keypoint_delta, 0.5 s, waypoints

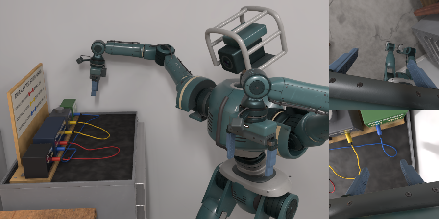R -331 537 1693, -15 99 -1, -4 0 100, 70. L 212 463 854, 0 100 0, -65 0 76, 110. Base. Camera 696, 0 35 94, 100 1 0

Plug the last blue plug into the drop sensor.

done
